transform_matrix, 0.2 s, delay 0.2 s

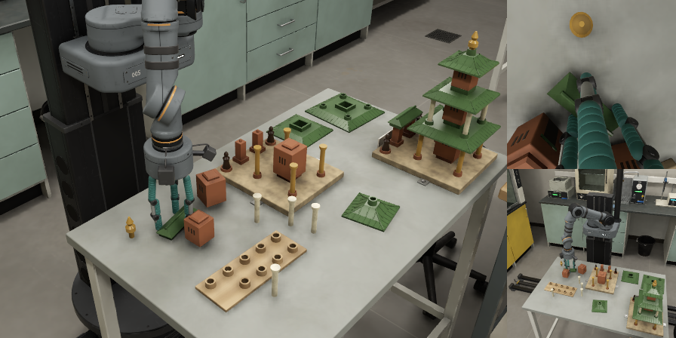R 396 -133 15, -1 0 -100, -97 -25 1, 60. Camera 1225 -765 856, -56 60 -57, 73 68 0
matrix: 0.254 -0.967 -0.006 0.396 -0.967 -0.254 -0.001 -0.133 -0.001 0.006 -1.000 0.015; gripper: 0.060

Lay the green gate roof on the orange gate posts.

matrix: 0.250 -0.968 -0.005 0.396 -0.968 -0.250 -0.001 -0.133 -0.001 0.006 -1.000 0.031; gripper: 0.053
